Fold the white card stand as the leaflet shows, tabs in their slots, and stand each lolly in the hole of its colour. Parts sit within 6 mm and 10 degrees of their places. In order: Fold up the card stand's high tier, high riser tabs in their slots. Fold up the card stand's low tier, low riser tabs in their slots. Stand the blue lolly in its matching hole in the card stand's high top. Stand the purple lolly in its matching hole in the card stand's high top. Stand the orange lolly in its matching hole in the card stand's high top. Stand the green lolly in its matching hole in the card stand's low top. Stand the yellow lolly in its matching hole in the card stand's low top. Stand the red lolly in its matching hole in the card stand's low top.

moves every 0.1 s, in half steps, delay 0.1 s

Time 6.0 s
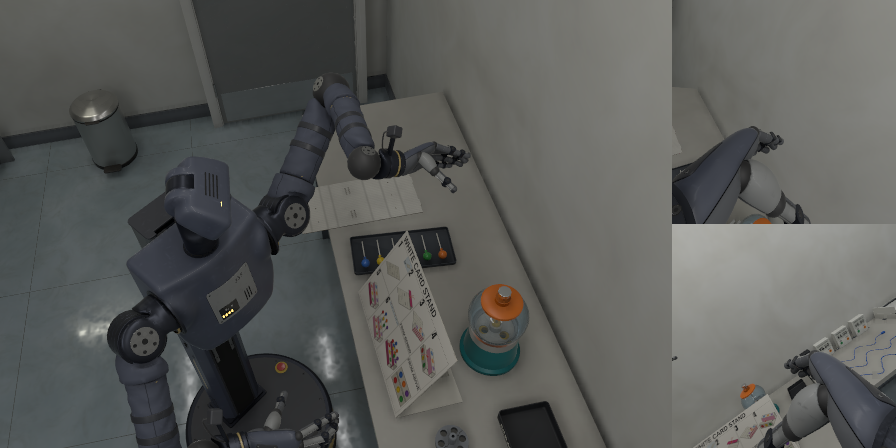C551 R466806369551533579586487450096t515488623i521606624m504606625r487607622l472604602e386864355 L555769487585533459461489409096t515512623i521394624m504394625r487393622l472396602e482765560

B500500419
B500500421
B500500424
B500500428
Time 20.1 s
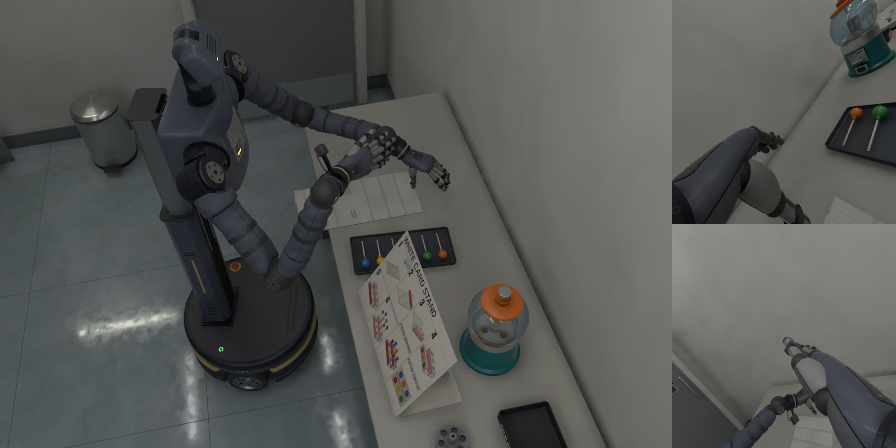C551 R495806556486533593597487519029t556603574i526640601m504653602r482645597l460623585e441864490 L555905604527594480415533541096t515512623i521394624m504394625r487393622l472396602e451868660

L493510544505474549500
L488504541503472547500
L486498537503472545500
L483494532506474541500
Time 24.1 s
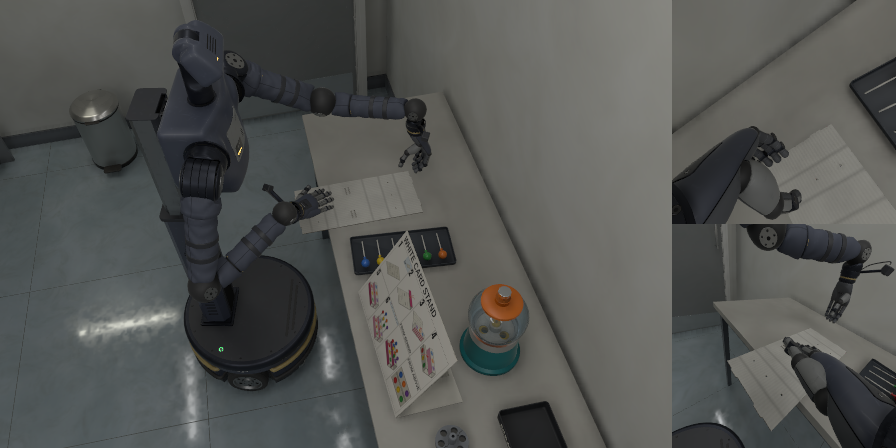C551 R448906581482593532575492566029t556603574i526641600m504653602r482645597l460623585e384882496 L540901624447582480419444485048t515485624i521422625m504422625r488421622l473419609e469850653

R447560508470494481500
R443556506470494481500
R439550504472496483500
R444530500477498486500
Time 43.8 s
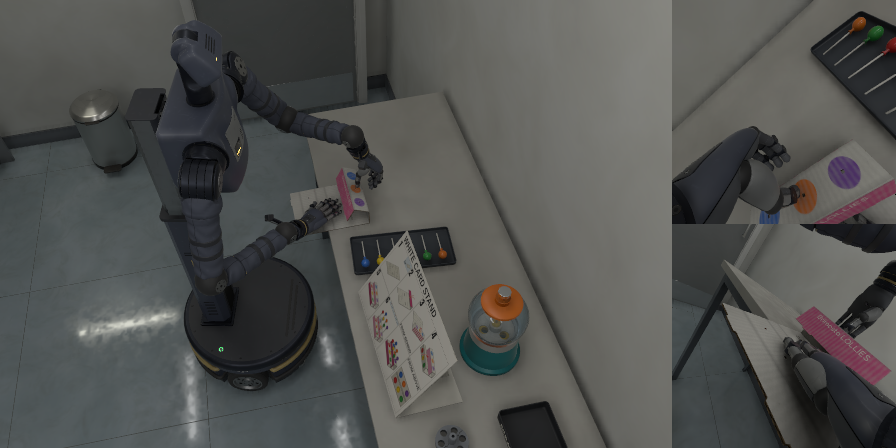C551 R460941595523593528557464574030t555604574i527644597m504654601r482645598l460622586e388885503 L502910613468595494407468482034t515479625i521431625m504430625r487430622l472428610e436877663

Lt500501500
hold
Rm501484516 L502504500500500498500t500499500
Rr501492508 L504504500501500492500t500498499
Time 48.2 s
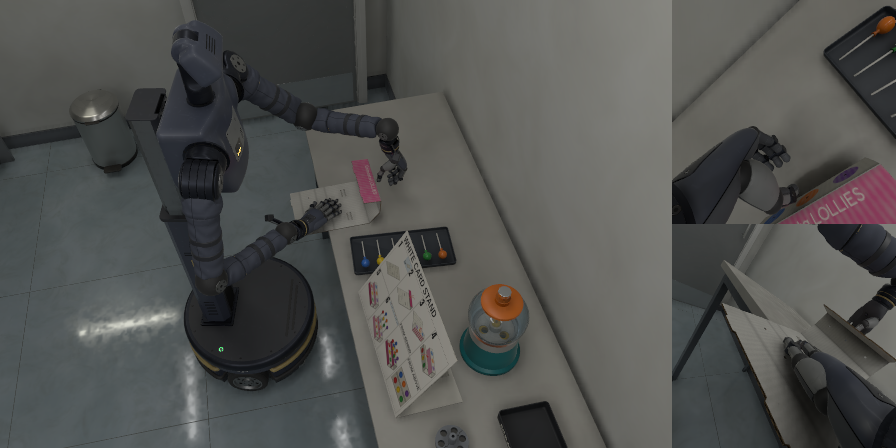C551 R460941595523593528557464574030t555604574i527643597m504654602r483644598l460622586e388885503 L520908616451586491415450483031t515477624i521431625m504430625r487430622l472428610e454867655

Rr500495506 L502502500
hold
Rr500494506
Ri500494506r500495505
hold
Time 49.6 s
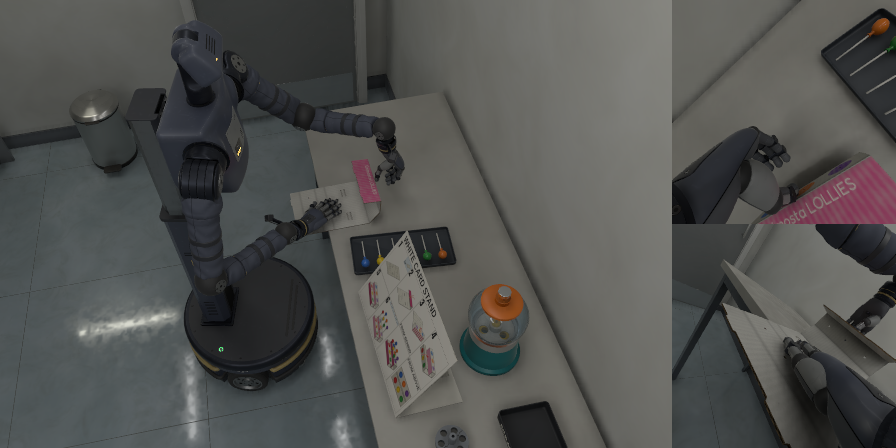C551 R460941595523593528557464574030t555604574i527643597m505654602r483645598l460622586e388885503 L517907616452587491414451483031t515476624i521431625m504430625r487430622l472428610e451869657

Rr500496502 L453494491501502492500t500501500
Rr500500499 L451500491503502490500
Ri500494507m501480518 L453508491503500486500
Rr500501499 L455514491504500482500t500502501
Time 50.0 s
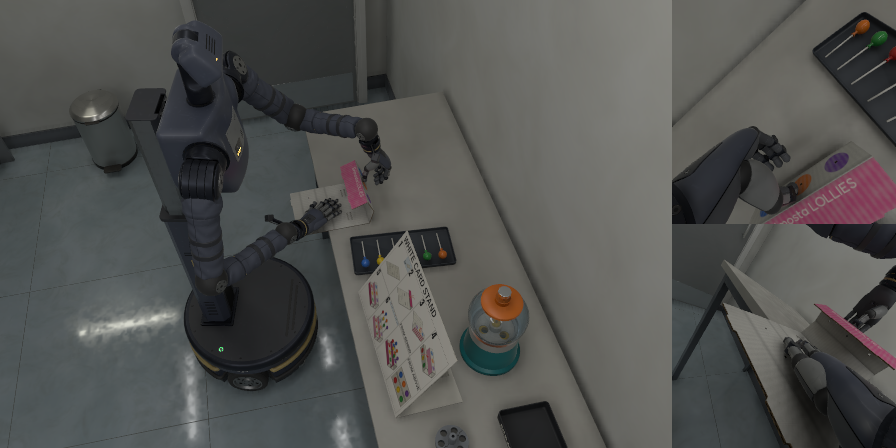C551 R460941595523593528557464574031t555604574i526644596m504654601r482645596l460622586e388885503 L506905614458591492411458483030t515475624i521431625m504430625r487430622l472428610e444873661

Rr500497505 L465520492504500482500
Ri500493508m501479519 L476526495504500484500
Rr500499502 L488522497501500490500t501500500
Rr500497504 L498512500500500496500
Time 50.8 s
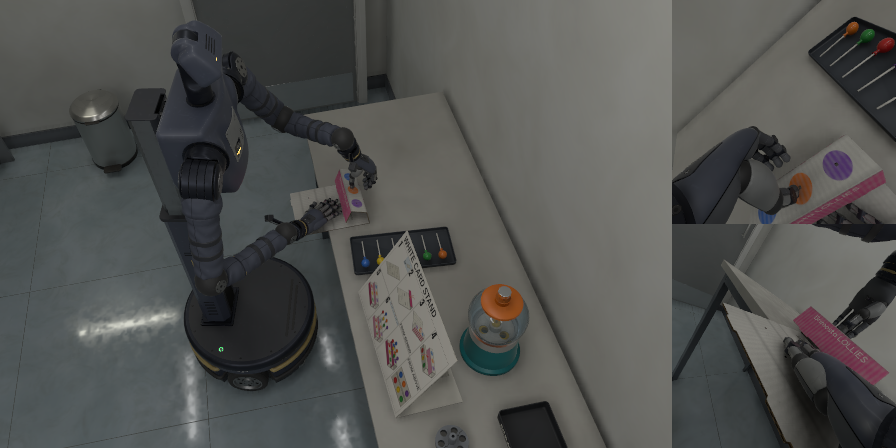C551 R460941594523593528557464574031t555604574i527644596m504655600r482646596l460622586e388885503 L498909612473596495406472482033t514478625i521431625m504430625r487430622l472428610e433878665

Rm501478519r500496504 L500510502503500490500
Rr500497504 L498512500503500488500t501497499
Rm501478519 L498512500501500488500t501496499
Rm501477519r500497504
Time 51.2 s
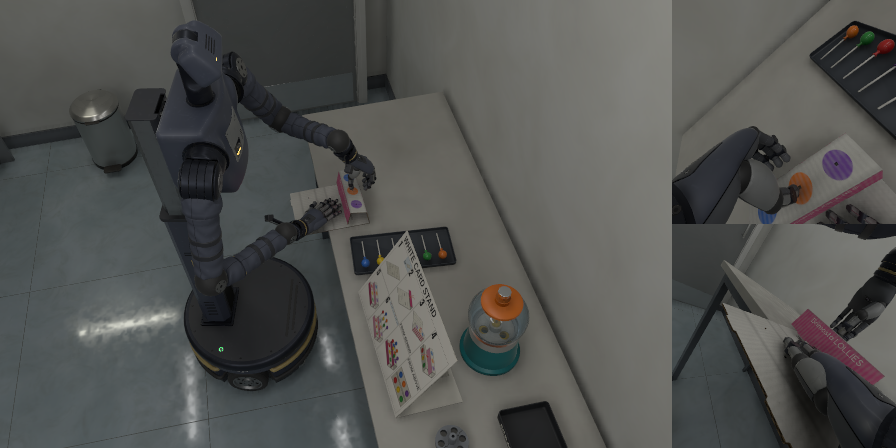C551 R460941595523593528557464574031t555604574i527644597m504654601r482645597l460622586e388885503 L497910612478598496404478481033t515478625i521431625m504430625r487430622l472428610e431879666

Rr500496505
Lt501496500
Ri499494506
Rr500497504
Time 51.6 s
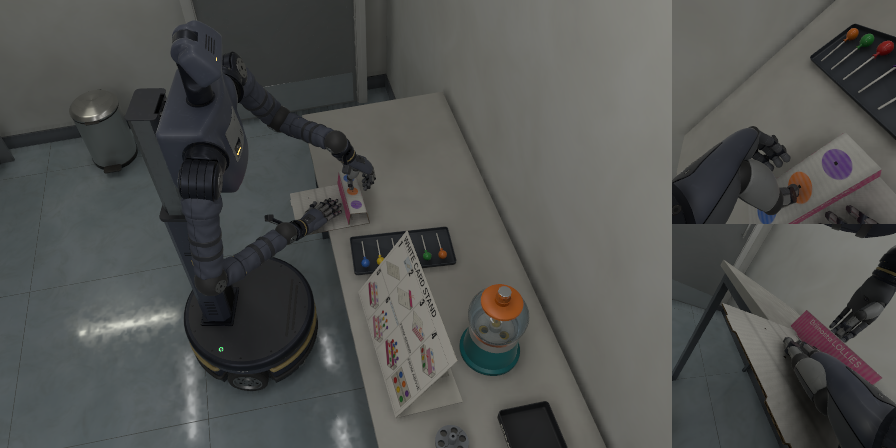C551 R460941595523593528557464574030t555604574i527644597m505654602r482645598l460622586e388885503 L497910612481598496404481481032t515477624i521431625m504430625r487430622l472428610e429879667

Ri499493506r500497503 L508506501
Rr500496504 L512506503
Rr500497503 L514506503t502495499
Rm500477519 L516508504
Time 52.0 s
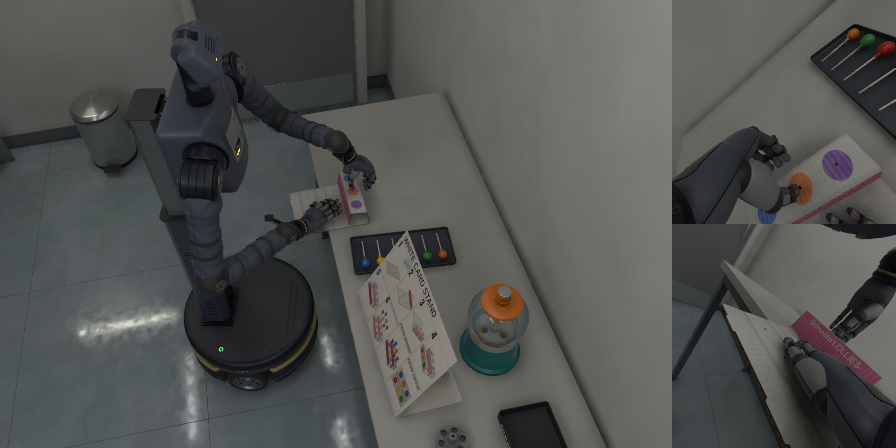C551 R460941595523593528557464574029t555604574i527643597m504653602r482644599l460622586e388885503 L498910612481598496404481481032t515477625i521431625m504430625r487430622l472428610e430879667

Ri500494506 Lt501495499
Rm500478519r500498501
Rr500498501
Ri499494507r500498501
Rm501478518r501498500
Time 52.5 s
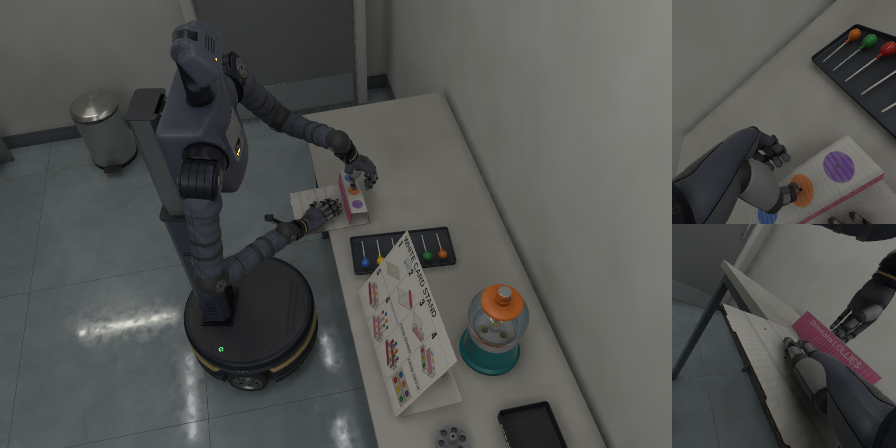C551 R460941595523593528557464574029t555604574i527642597m504653602r482644599l460622586e388885503 L499910612481598496404481481030t516476624i521431625m504430625r487430622l472428610e430879667

L510506503
Rr501498500 L514508503t500497500
Rr500497501 L514508503
Ri500493507 L514508503
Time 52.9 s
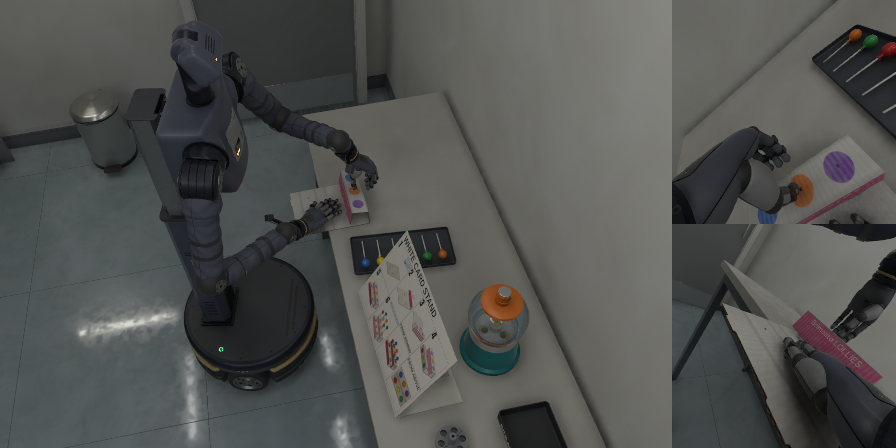C551 R460941595523593528557464574030t555604574i527643597m504654602r483644597l460622586e388885503 L499910612481598496404481481030t516476624i521431625m504430625r487430622l472428610e431878666

Rr500498501 L512508503
Rr500499501
Rr500499502
hold
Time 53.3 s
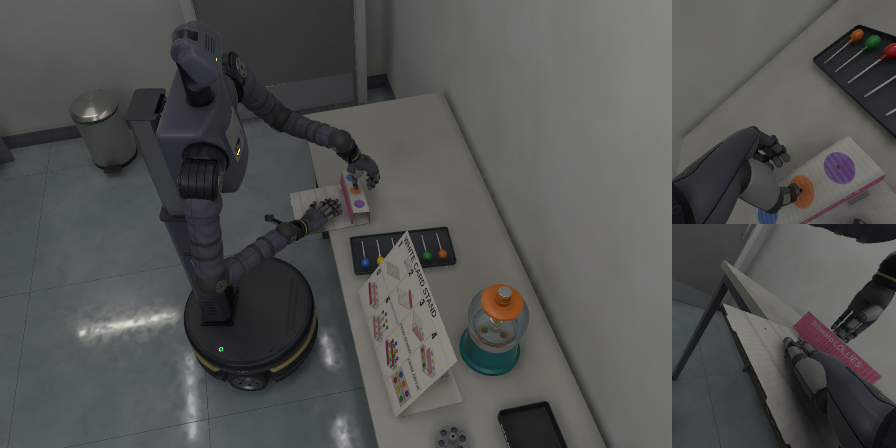C551 R460941595523593528557464574030t555604574i527643597m504654602r483644596l460622586e388885503 L501910612481598496404481481031t515477625i521431625m504430625r487430622l472428610e432878666

Rr500498503
Rr500498503 L506508503t499496499
Rr500497504 L508508503
Rr500497504 L508510503502500498500
Rr500498503 L506512503502500496500
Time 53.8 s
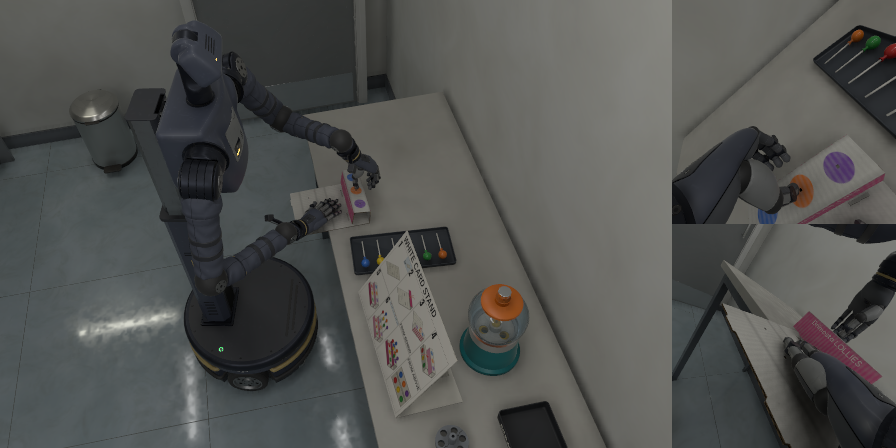C551 R460941595523593528557464574030t555604574i527643597m504654602r483644597l460622586e388885503 L501910613481598496404481481031t515476624i521431625m504430625r487430622l472428610e432878666

Rr500497504 L502514502503500494500
Rm501477519 L502512502503500492500
Rr500497504
Ri500494507r500498503
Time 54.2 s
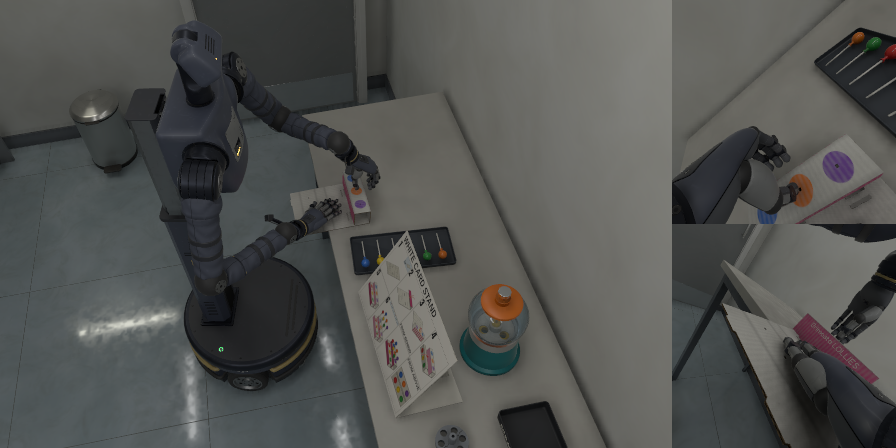C551 R460941595523593528557464574030t555604574i527643597m504653602r483644598l460622586e388885503 L501911612486599497403485481030t515475624i521431625m504430625r487430622l472428610e430879667

hold
hold
Rm500477519r500498502 L504506502t499498500
Rr499499502 L504502502
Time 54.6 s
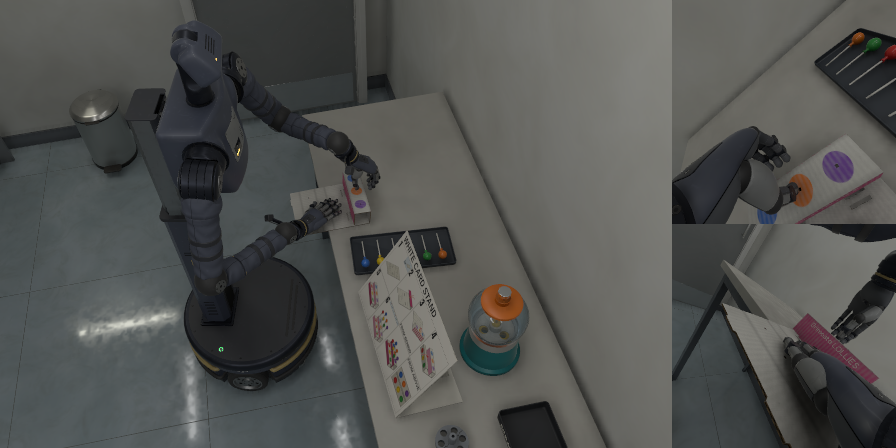C551 R460941595523593528557464574030t555604574i527644597m504654602r483645598l460622586e388885503 L501911612486599497403485481030t515475624i521431625m504430625r487430622l472428610e430879667

L504500502t499499500
L502502502
Rr500499501
Ri500494506r500498502 L502508502t500501500
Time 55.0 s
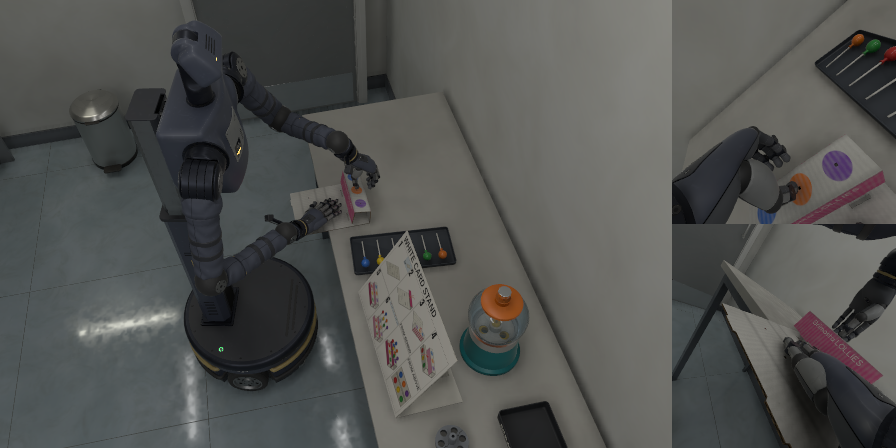C551 R460941595523593528557464574030t555604574i527644597m504654602r482645597l460622586e388885503 L501910612486599497403486481028t515474624i521431625m504430625r487430622l472428610e430879667

Rm501476519 L502510502
Rr500499501 L504512502t499502501
Rr500498502 L504514502
L504514502t499501501
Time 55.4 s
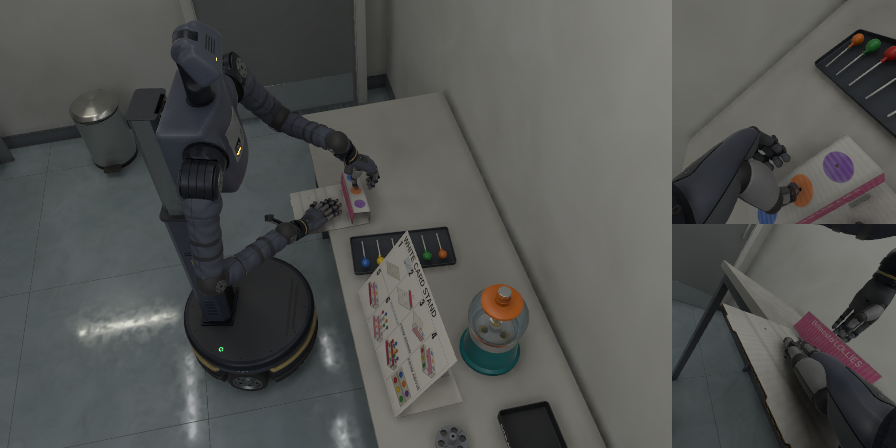C551 R460941595523593528557464574030t555604574i527644597m504654601r482645597l460622586e388885503 L501910612486599497403486481030t515475624i521431625m504430625r487430622l472428610e430879667

Rm501476520 L504514502
Rr500497503
hold
Lt500497499
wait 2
L504510502t500496499
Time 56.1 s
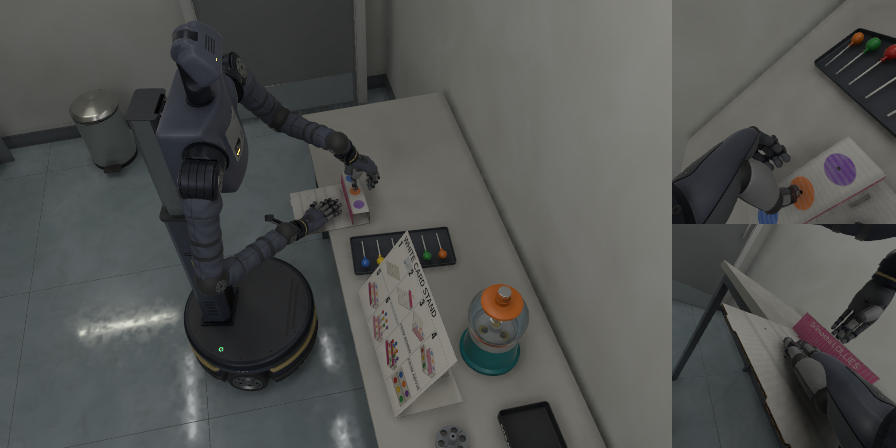C551 R460941595523593528557464574030t555604574i527644597m504654601r482645597l460622586e388885503 L501911612486599497403486481033t515478625i521431625m504430625r487430622l472428610e430879667

Rm500476521 L504508502
L506506503
Ri499493506m501475521 L508506503t500496500
Rm501476520
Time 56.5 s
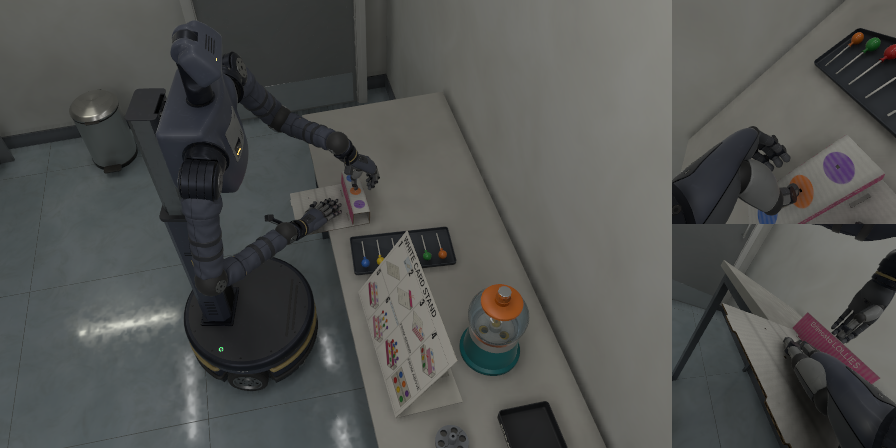C551 R460941595523593528557464574030t555604574i527644597m504654602r482645597l460622586e388885503 L501911612486599498403486481031t515477624i521431625m504430625r487430622l472428610e430879667

L508508503
Ri500492508r500497504 Lt499497500
Ri500493507
hold
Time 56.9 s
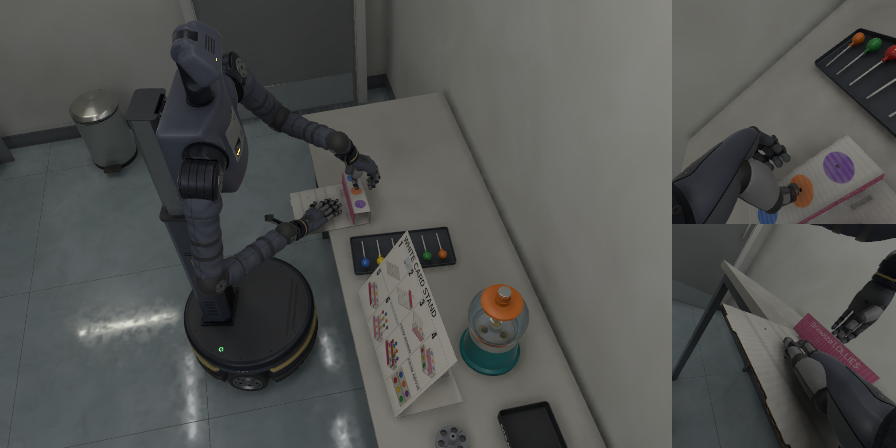C551 R460941595523593528557464574030t555604574i527643597m504654602r482645597l460622586e388885503 L501910612486599498403486481031t515476624i521431625m504430625r487430622l472428610e430879667

Ri499493507
Rr500498502
Ri499493508
L504510502
hold
Ri500494507 L504512502t499498499
Rm501476519
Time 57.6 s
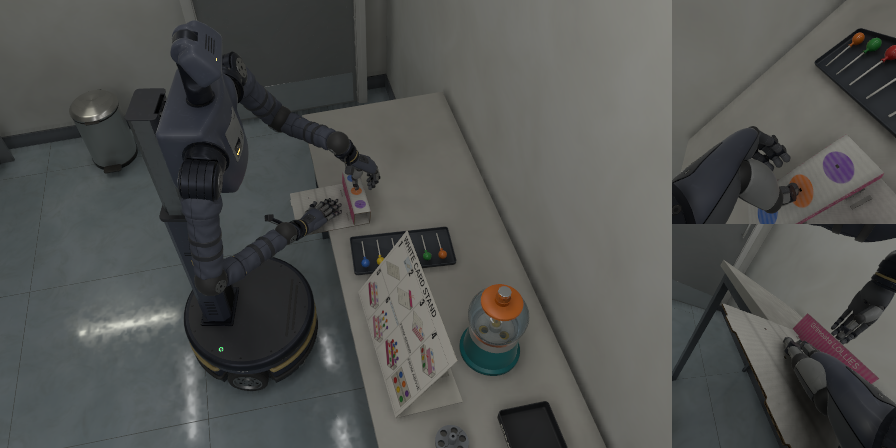C551 R460941595523593528557464574030t555604574i527643597m504654602r482645597l460622586e388885503 L501911612486599497403486481030t515476625i521431625m504430625r487430622l472428610e430879667

L504512502
Ri500494506
Ri500495506r501497503
hold
Ri500495505
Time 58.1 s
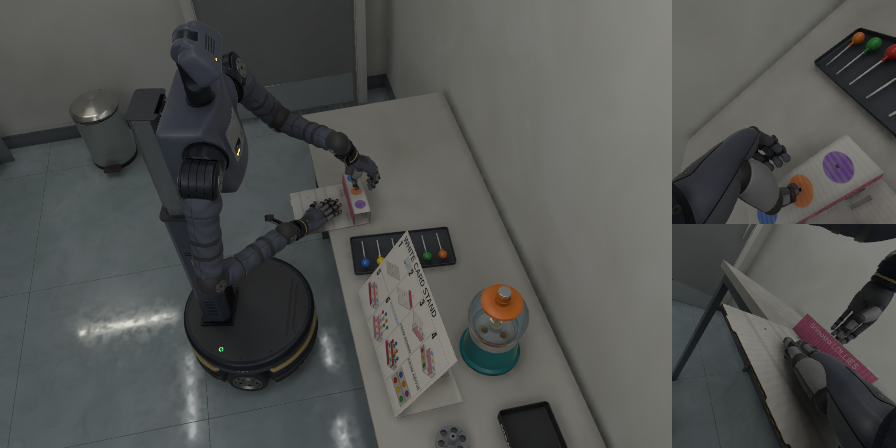C551 R460941595523593528557464574030t555604574i527644597m504653602r482645597l460622586e388885503 L501911612486599497403486481031t515476624i521431625m504430625r487430622l472428610e430879667

Ri499491509
Ri499490509 Lt500498500
Ri500495505r500498503 L502510502
Ri500496503 L500510502
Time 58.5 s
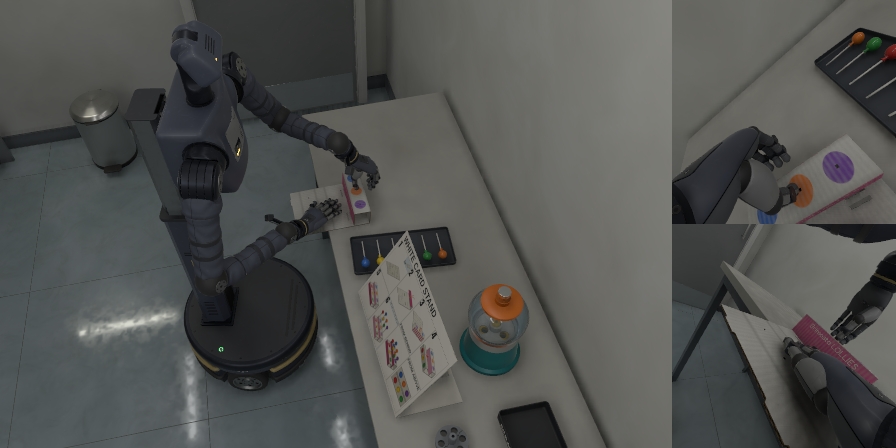C551 R460941595523593528557464573029t555604574i527642599m504652603r483644598l460622586e388885503 L501911612486599497403486481031t515476624i521431625m504430625r487430622l472428610e430879667

Ri500496503 L498510502t499499501
Ri500496503m500478518r500499501 L498510502
Ri500496502 L498510502t499501501
hold
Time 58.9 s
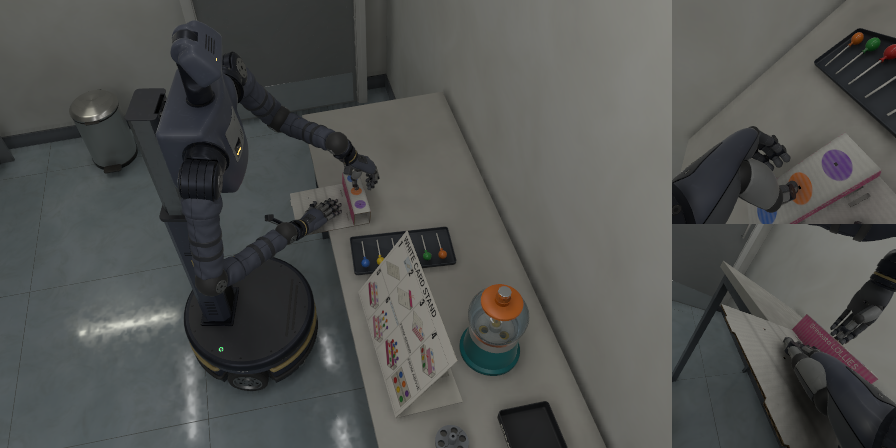C551 R460941595523593528557464573029t555604574i527643598m504653603r482645598l460622586e388885503 L500911612486599497403486481027t515473624i521431625m504430625r487430622l472428610e430879667

Ri500496502m501478518 Lt499504501
Ri500495503 Lt499505501
Ri500498501
Ri500499501m500477520 Lt499506501
Ri500496505r500497503 L502502502t499507501
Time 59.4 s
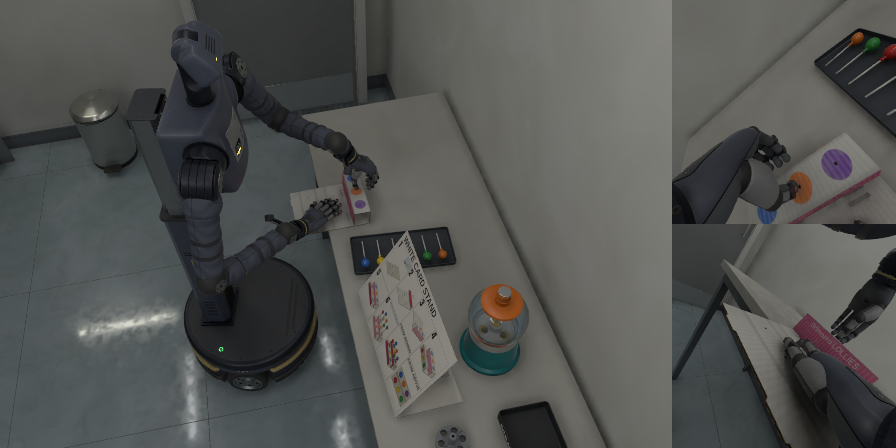C551 R460941595523593528557464574030t555604574i527643595m505654601r482646597l460622586e388885503 L500911612486599497403486481027t515472624i521431625m504430625r487430622l472428610e429879667

Rm500476521 L504492502t499508501
Ri500495507r500496504 L508484501t499504500
Rm500475521r500496504 L508484501t500499499
Rr500496504 L506492501t501497499
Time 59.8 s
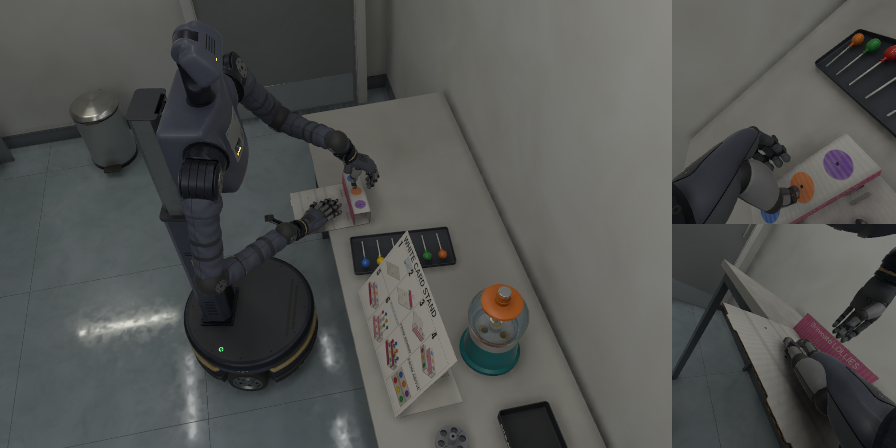C551 R460941595523593528557464574031t555604574i527644595m504655601r482646596l460622586e388885503 L500909613486599498403486481034t514479625i521431625m504430625r487430622l472428610e430879667

Rm500475521
Ri500494507r500496505
Rm501475521r500495505
R495528491 L502498502t500497500i500502500m500502500r500502500l500502500
R495508493m501475521r500496504 L495478508501498494500t500494499
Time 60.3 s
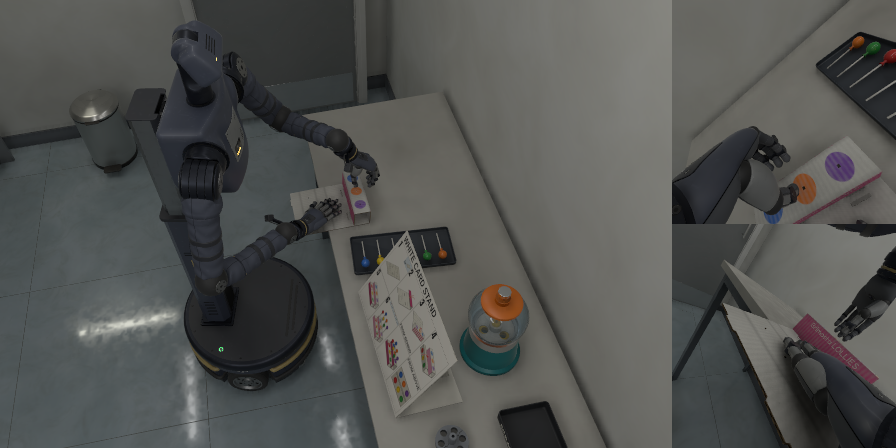C551 R460941595523593528557464574030t555604574i527644597m504654601r482645597l460622586e388885503 L501908613486599498403486481031t515477624i521431625m504430625r487430622l472428610e431878667

R495484493i500495505r500497504 L484462514501498488500t500498500m500502500e492494523
R495460493 L463468528504500478500t500492498i500503499m500502499
R497440494i500502498m500481514r500502498 L442484538507500469500t500502500i500499500m499500500
R500420496i500505495m500489506r500503497 L428494535508500465500t501493499i500503500m500502500
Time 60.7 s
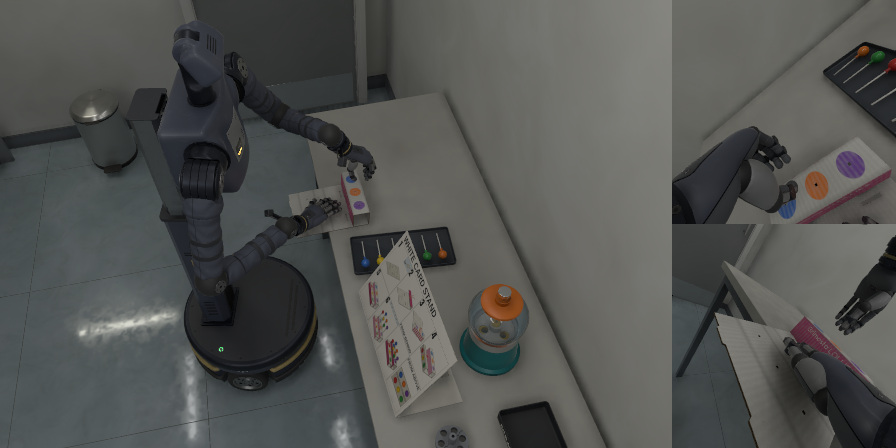C551 R460936594519595524558469575021t555604574i527638602m505640615r482641601l460622585e387885503 L497902616495600499402495480025t515472624i521433625m504432625r487432622l473429610e427878672

R511408495495496506500m499508494r500503496 L425500524508500465500t501488497i500506499m500504499
R542430480489488507500m499518486r500502498e568496485 L419508506508500465500t501484496i500509498
R574458466485482510500i500501499m500521483 L415516487508500465500t499507502i500497501m500498501
R587472459483480512500 L410522476506500462500m500497501e413496509
